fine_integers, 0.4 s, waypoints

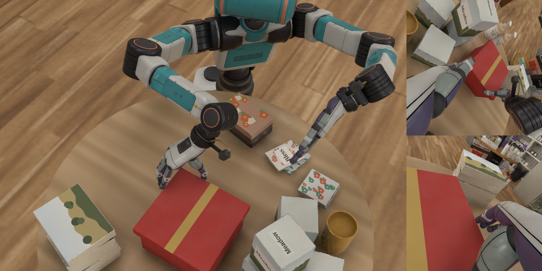R 663 -353 127, 15 0 -99, 1 -100 0, 93, tips 15 -10 122, 21 104 119, 4 106 123, -13 106 119, -28 102 98. L 654 -82 299, -43 -89 -14, -67 21 71, 26, tips 56 -104 75, 27 -141 91, 4 -149 97, -18 -142 92, -40 -120 81. Camera 1308 -457 1204, -58 14 -80, 22 97 1
66309,-35256,12675,-31321,-85,-2345,9310,1473,-988,12201,2117,10387,11888,434,10551,12288,-1253,10597,11948,-2789,10154,9835,65418,-8157,29850,14062,-9893,2396,2649,5586,-10377,7454,2674,-14127,9100,409,-14926,9744,-1798,-14237,9177,-3971,-12029,8095

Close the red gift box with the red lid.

60526,-35461,17222,-31317,-82,-2351,9310,1457,-960,12178,2158,10388,11866,426,10507,12234,-1246,10599,11968,-2785,10175,9877,65378,-8066,29852,14063,-9895,2395,2649,5589,-10410,7474,2675,-14117,9071,415,-14929,9740,-1792,-14236,9191,-3962,-12002,8106
